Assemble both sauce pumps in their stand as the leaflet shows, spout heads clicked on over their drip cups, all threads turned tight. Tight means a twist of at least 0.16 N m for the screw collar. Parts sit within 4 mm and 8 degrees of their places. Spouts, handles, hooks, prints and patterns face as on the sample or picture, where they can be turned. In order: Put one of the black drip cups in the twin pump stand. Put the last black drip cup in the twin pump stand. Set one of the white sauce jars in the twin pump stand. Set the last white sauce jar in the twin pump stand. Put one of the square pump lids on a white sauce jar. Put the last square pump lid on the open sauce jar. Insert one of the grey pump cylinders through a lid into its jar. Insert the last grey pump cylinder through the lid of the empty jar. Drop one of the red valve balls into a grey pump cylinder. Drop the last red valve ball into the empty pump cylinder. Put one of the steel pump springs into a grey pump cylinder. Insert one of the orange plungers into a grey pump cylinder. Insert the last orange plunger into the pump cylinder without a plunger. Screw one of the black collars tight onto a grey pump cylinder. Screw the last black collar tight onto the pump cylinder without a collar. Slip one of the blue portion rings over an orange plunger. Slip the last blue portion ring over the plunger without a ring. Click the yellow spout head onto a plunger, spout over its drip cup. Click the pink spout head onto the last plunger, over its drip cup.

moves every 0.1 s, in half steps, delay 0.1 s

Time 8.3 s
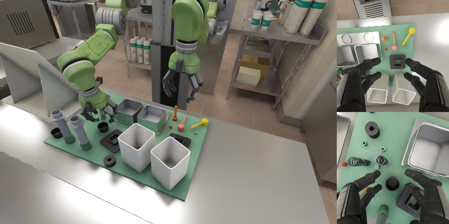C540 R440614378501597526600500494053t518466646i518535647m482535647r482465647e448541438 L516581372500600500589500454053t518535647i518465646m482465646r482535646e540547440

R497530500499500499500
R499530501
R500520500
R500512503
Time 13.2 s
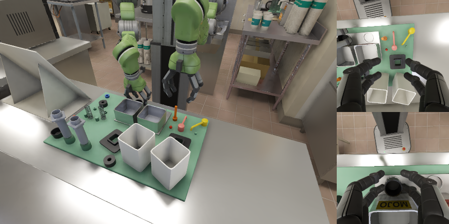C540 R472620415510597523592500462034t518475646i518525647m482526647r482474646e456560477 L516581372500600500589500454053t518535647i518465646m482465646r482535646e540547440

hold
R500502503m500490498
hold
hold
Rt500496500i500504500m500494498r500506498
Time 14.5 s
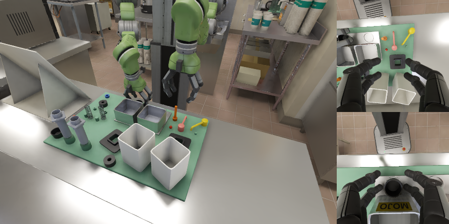C540 R472620415510597523593500462052t518466646i518534647m482533646r482466647e456560478 L516581372500600500589500454053t518535647i518465646m482465646r482535646e540547440

hold
R500480500m500501500r500499500 L503486500
R499460499 L507472496
R489436495500496500500 L521464481
R476422488499492501500e500486489 L535466467e507456476
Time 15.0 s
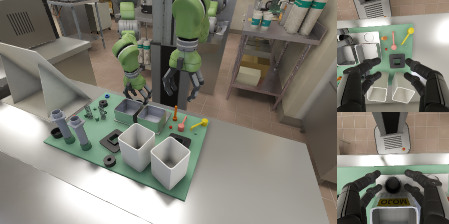C540 R472615415510597523593499462052t518466646i518534647m482534646r482466647e456558477 L517577371500600500589500454053t518535647i518465646m482465646r482535646e541542439

R450428471496484502500e500498486 L543478458e508460472
R430444455494476503500 L544494457
R417452448494472503500 L535500467
R414456448494472503500 L524500478
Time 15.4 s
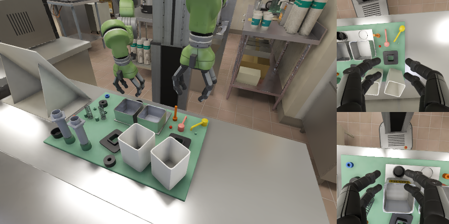C540 R460601408506598520597499475052t518466646i518534647m482534646r482466647e454552470 L526574362500600500589500454053t518535647i518465646m482465646r482535646e542537433

R411458451492472503500 L511498491
R411456451490470502500
R413456452490472502500 L499498504500500500500
R414456451490472502500
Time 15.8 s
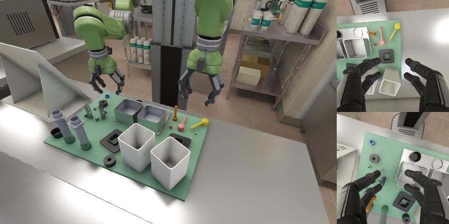C540 R441592396502599515600499496052t518466646i518534647m482534646r482466647e450545461 L528574360500600500589500454053t518535647i518465646m482465646r482535646e543537432

R414458448490472502500
R414458448492472500500
R413458450492472500500
R413456450490472502500
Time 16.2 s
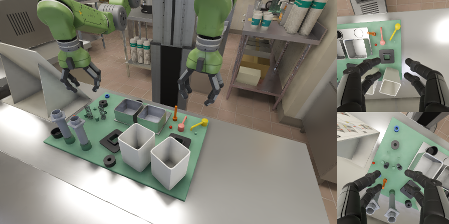C540 R423583385500600509599499517052t518466646i518534647m482534646r482466647e442538450 L528574360500600500589500454053t518535647i518465646m482465646r482535646e543536432

R414458451490472499500e477484472 Le500486503
R414464451490472499500
R417490454491472497500
R427524458493476499500
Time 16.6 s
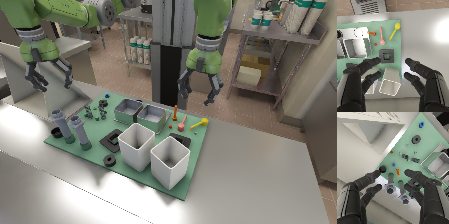C540 R404576374500600503593499537052t518466646i518534647m482534646r482466647e432531440 L528574360500600500589500454053t518535647i518465646m482465646r482535646e543535433

R456566474494486500500
R484594490
R501608501
R506608503
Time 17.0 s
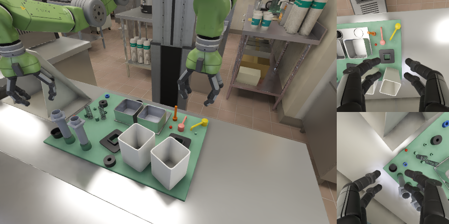C540 R395591369500600501589499545052t518466646i518534647m482534646r482466647e429536438 L527574360500600500589500454053t518535647i518465646m482465646r482535646e543535433

R507604504497500500500
R504592504
R503568503
R503544503
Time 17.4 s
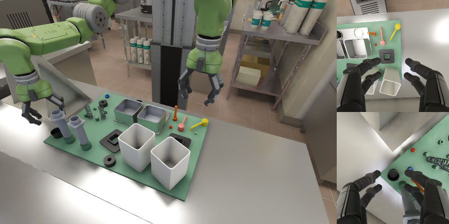C540 R395611369501600501589499546052t518466646i518534647m482534646r482466647e428539438 L528574360500600500589500454053t518535647i518465646m482465646r482535646e543535433

R504522501
R504508504
hold
hold
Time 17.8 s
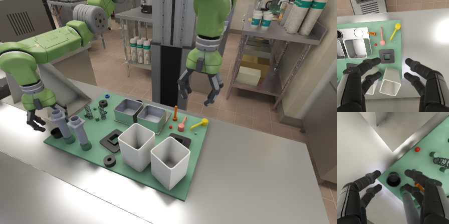C540 R396615369500600500589500546052t518466646i518534647m482534646r482466647e428539438 L528574360500600500589500454053t518535647i518465646m482465646r482535646e543535433

R503514506
R503530506
R503532506
R500520503
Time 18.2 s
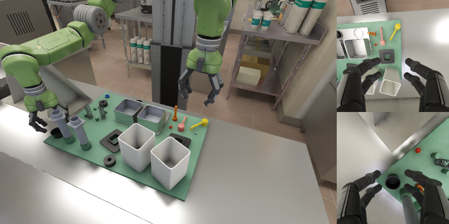C540 R396619369500600500589500546052t518466646i518534647m482534646r482466647e428540438 L528574360500600500589500454053t518535647i518465646m482465646r482535646e543535433

R502512504
hold
hold
hold
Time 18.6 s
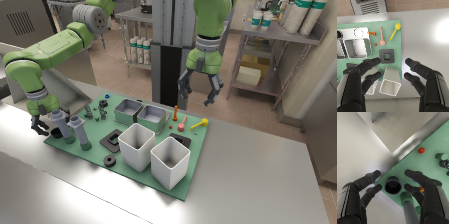C540 R396622369500600500589500545052t518466646i518534647m482534646r482466647e428539437 L528574360500600500589500454053t518535647i518465646m482465646r482535646e543535433

hold
R501500501t500502500i500497500m500498500r500503500
R501504501t500505500i500495500m500495500r500505500
Ri500495500
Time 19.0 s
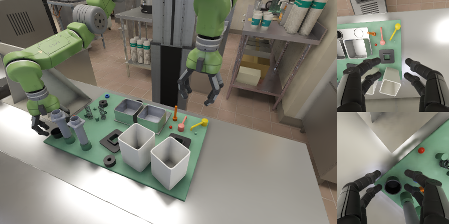C540 R396622369500600500589500545048t518468646i518532647m482533646r482468647e428539437 L528574360500600500589500454053t518535647i518465646m482465646r482535646e543535433

Rt500505500i500495500m500495500r500505500
Rt500504500i500495500m500496500r500505500
Rt500504500m500496500r500505500
Ri500495499m500495499r500505499
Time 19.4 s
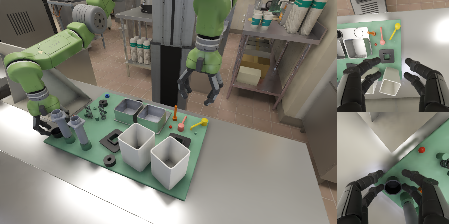C540 R396623369500600500589500545037t518473646i518526647m482528646r482473647e428539437 L528574360500600500589500454053t518535647i518465646m482465646r482535646e543535433

Rt500506499i500491498m500490498r500510498
R500494503t500507498i500488496m500486496r500513496
R500480503r500513496
R503458503t500496501i500506502m500498501r500501500
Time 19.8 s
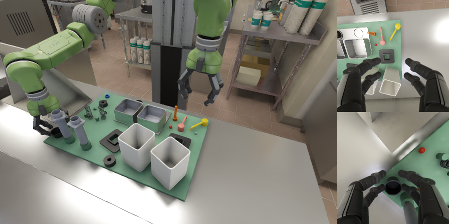C540 R396621369500600500589500546019t518480645i518516643m482526646r482474646e428539437 L528574360500600500589500454053t518535647i518465646m482465646r482535646e543535433

R503430503
R503408503t500495502
R500394503r500503500
R501388501m500496499
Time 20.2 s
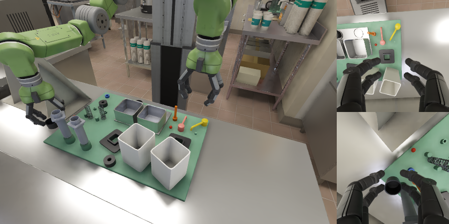C540 R396607369500600499589500545033t518475647i518524647m482527648r482473647e429540440 L528574360500600500589500454053t518535647i518465646m482465646r482535646e543535433

R501384501
R506386503503502500500m500495499
R520396508503504500500m500495499r500504499
R543412516501506499500r500505499
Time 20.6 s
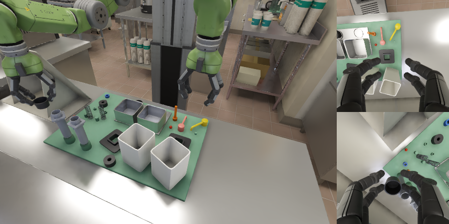C540 R397583370500600499590501545034t518475647i518525647m482527647r482473647e429535439 L528574360500600500589500454053t518535647i518465646m482465646r482535646e543535433

R571454527501512499500
R594494535500516500500m500495498r500506499
R606520540503518500500
R606528540503518500500m500494498e551530546
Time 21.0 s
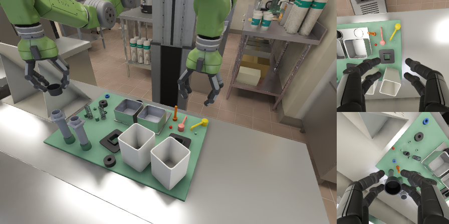C540 R415576376499600499594501535034t518475647i518525647m482527647r482473647e439538447 L528574360500600500589500454053t518535647i518465646m482465646r482535646e543535433

R604530539501516499500r500507498e546528544
R604530539500516497500
R604532539501518499500
R604530539501518499500r500507498
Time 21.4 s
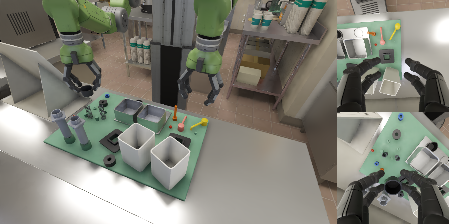C540 R434582383499600499597501524034t518475647i518525647m482527647r482473647e447543455 L528574360500600500589500454053t518535647i518465646m482465646r482535646e543534433

R601530539501516499500m500493499
R601530539501516499500r500508498
R601530539500518497500
R601530539500518497500m500492498
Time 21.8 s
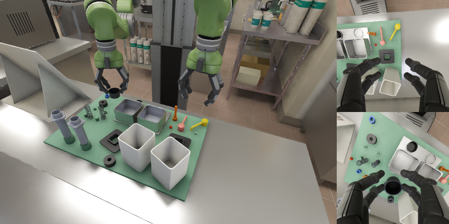C540 R459589392500600499600501510034t518475647i518525647m482527647r482474647e456551465 L528574360500600500589500454053t518535647i518465646m482465646r482535646e543534432

R601530539500516500500
R601530539500516500500m500491498r500508498
R601530539500518497500
R600532537500518497500m500491498r500509498
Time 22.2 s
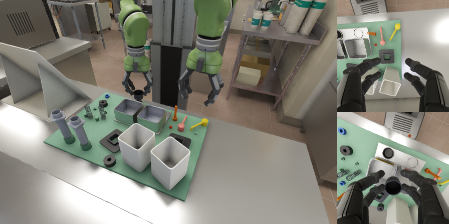C540 R481596400499600499600501497034t518475647i518525647m482527647r482474647e461556471 L528574360500600500589500454053t518535647i518465646m482465646r482535646e543534432

R591544535500516497500
R577556529499512499500m500490498
R547572520500508497500
R519580509500504497500
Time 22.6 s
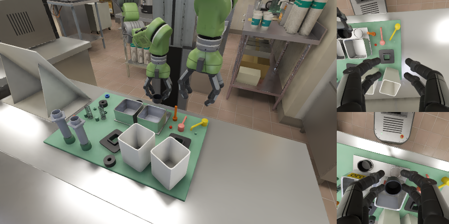C540 R497608406499600499599501488034t518475647i518525647m482526647r482474647e464560474 L528574360500600500589500454053t518535647i518465646m482465646r482535646e543534432

R501566501r500510498
R497542500
R497520500m500489497
hold
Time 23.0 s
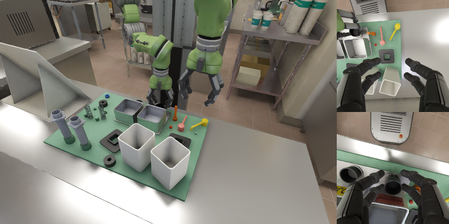C540 R497618406500600500599500487034t518475647i518525647m482526647r482474647e463562475 L528574360500600500589500454053t518535647i518465646m482465646r482535646e543534432

hold
Rr500511497
hold
Rm500489497
R496498502
Rr500512497
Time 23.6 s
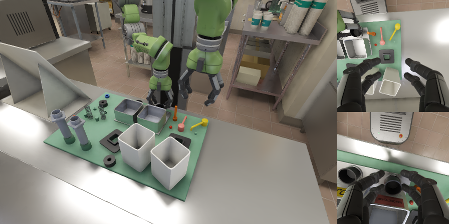C540 R497618406500600499599500487034t518475647i518525647m482526647r482474647e463562475 L528574360500600500589500454053t518535647i518465646m482465646r482535646e543534432

Rm500488497
hold
hold
R500504503
R500510503r500513497
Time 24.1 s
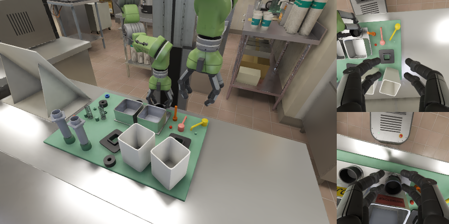C540 R497619406500600499599500487034t518475647i518525647m482526647r482474647e463562475 L528574360500600500589500454053t518535647i518465646m482465646r482535646e543534432

R500510503
R500508500499500499500
R500508503m500487497
R499508504
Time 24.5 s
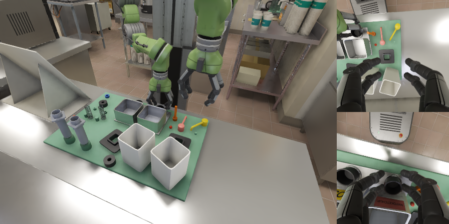C540 R497621405501600499599499487034t518475647i518525647m482526647r482474647e463562475 L528574360500600500589500454053t518535647i518465646m482465646r482535646e543534432

hold
hold
Rr500514496
hold
Rt500498500i500503500m500489497r500511497
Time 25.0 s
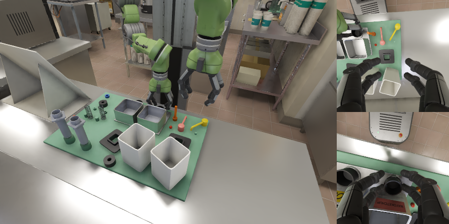C540 R497621405501600499599499487034t518475647i518525647m482526647r482474647e463562476 L528574360500600500589500454053t518535647i518465646m482465646r482535646e543534432

Rt500492500i500509500m500496498r500505498
Rt500491500i500509500m500498498r500502498
Rm500500498r500501498
R500500503m500501499r500500499
Rm500502500r500499500
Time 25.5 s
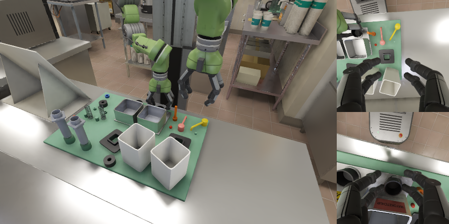C540 R497621406501600499599499487052t518466647i518534647m482528645r482473645e463562476 L528574360500600500589500454053t518535647i518465646m482465646r482535646e543534432

R499496501m500502500r500497500
Rm500504501r500496500
Rm500505501r500495501
Rr500496501
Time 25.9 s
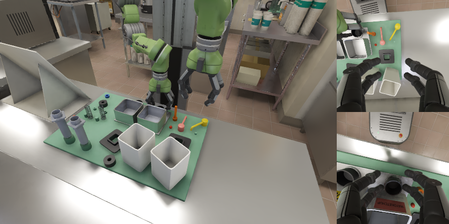C540 R497621406501600499599499487052t518466647i518534647m482530646r482470645e463562476 L528574360500600500589500454053t518535647i518465646m482465646r482535646e543534432

Rm500503501r500497501
R500496503 L499500501500498500500t500503500i500497500m500497500r500503500
R500482503 L493502493499490501500t500509500i500491500m500491500r500509500
R493466504e501500499 L485506481497478500500t500514500i500486500m500486500r500514500e493502482
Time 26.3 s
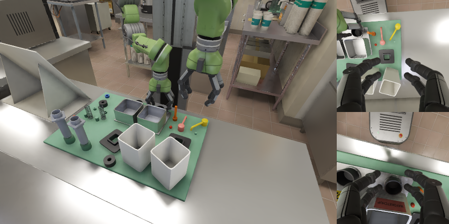C540 R497620406501600499599499487052t518466647i518534647m482534647r482467646e463562476 L527575359499600500590500457059t518538647i518463646m482463646r482537646e543535432

R476448513r500499500 L477512467497462500500t500517500i500483500m500483500r500517500e488504469
R458438524 L469518454496448502500t500514500i500485500m500485500r500515500
R438440532 L463520446496440502500
R426448540501500501500 L462522441494436500500
